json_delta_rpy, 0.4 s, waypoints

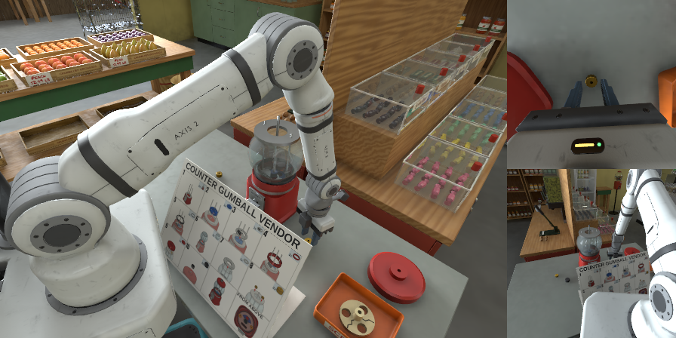R 580 41 36, -1 0 -100, 8 -100 0, 35. Base. Camera 191 -361 722, 34 70 -63, 91 -42 2

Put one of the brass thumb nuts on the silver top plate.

{"arm": {"position": {"x": -0.8, "y": -0.1, "z": -20.7}, "rotation": {"roll": 0.0, "pitch": -0.1, "yaw": 0.0}}, "base": {"forward": 0.1, "left": 0.0, "turn_left": 0.0}}
